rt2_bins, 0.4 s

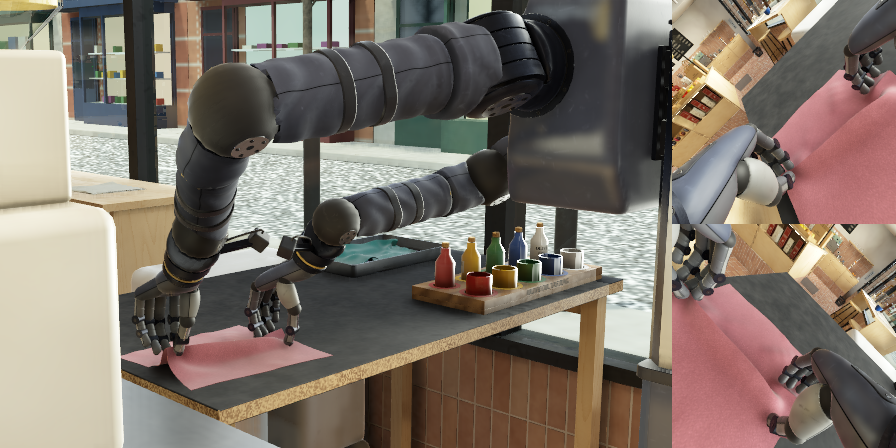R 497 202 16, 3 0 -100, 98 21 3, 42, tips 15 18 124, 21 75 125, 4 75 125, -13 74 121, -28 76 110. L 495 390 37, 6 0 -100, -98 17 -5, 0, tips 16 -41 122, 21 -55 124, 4 -56 124, -13 -52 122, -28 -54 109. Base. Camera -577 1108 430, 71 -69 -17, -70 -72 0

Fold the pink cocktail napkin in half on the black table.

0 130 128 128 128 131 128 212 129 133 127 128 125 127 128 126 127 128 128 128 128 128 128 128 128 128 128 128 128 255 128 128 128 128 128 128 128 128 128 128 128 128 128 128 128 128 128 128
